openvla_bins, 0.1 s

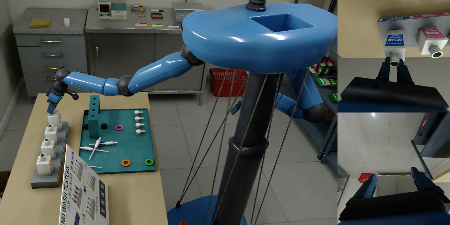R 407 -15 1846, -28 41 87, -90 20 -38, 94. L -601 -17 1665, -46 69 56, -14 57 -81, 23. Base. Camera 1160, 7 -81 -58

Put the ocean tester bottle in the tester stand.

128 128 128 128 128 128 255 128 130 129 128 128 128 0 128 128 128
